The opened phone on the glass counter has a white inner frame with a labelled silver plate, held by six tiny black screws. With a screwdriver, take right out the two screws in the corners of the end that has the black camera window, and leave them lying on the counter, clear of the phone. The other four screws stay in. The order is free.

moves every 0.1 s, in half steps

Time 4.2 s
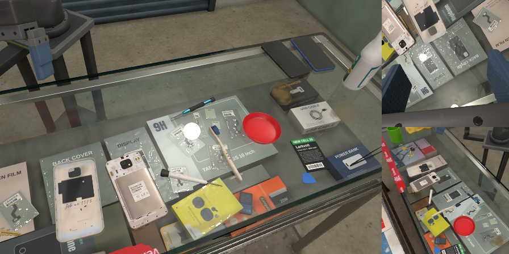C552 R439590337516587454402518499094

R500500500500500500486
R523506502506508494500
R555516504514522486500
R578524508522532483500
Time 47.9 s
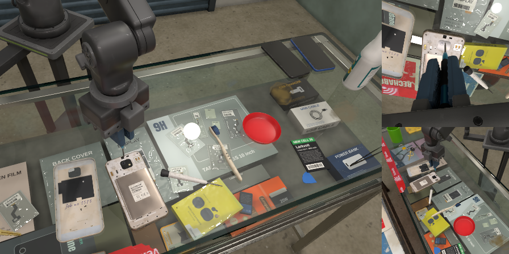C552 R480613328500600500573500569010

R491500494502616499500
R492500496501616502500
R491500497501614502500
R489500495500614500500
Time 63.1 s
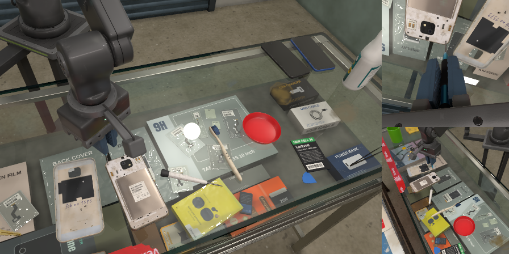C552 R473615325501600500436500423010

R500500500500526500500
hold
hold
R500504500
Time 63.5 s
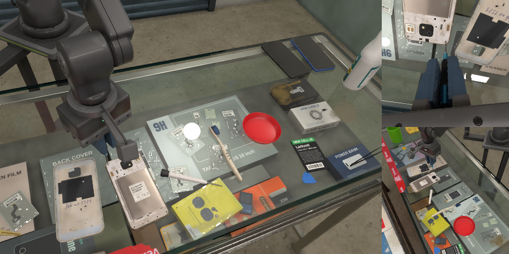C552 R473615325501600500432500426010

R502508499
R500510500
R500508500500492500500
R501508502500452500500
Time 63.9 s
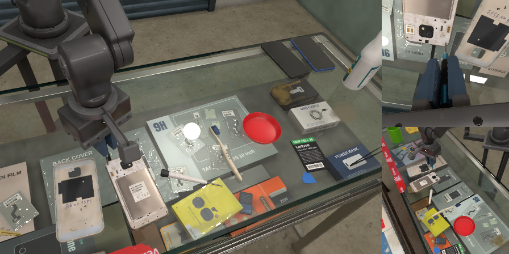C552 R473616325501600500437500422010

R501508502500406500500
R499508503500382500500
R499508503500378500500
R499508503500378500500
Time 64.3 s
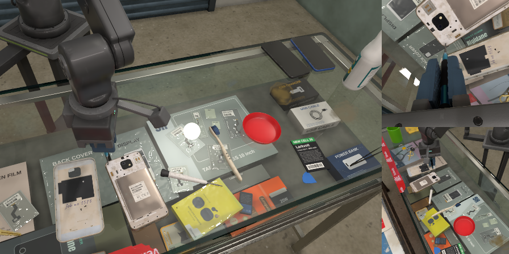C552 R473616325501600500516500401010

R499508503498376501500
R498508501498376501500
R498508501500378500500
R498508501500378500500
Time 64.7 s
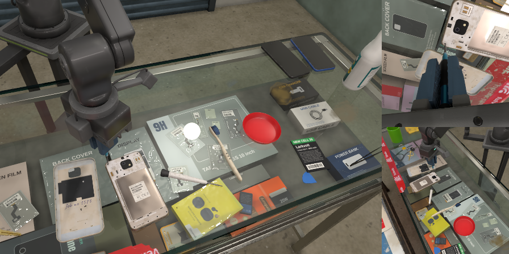C552 R473616325501600500587500451010

R498508501498378501500
R497508499498376501500
R497508499500376500500
R497508499500378500500
